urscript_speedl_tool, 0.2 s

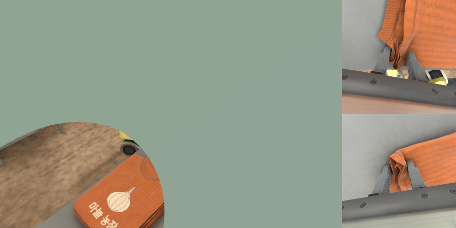R 276 732 981, -15 97 -18, -64 -24 -73, 34. L 106 732 1118, -15 97 -18, -64 -24 -73, 34. Base. Camera 750, -4 56 83, 100 8 0

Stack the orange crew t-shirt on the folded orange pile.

speedl(in_tool([0.000, 0.000, 0.000, 0.00, 0.00, 0.00]), a=5) # right
rq_move(177) # right
speedl(in_tool([0.000, 0.000, 0.000, 0.00, 0.00, 0.00]), a=5) # left
rq_move(176) # left
set_base([0.000, 0.000, 0.00])
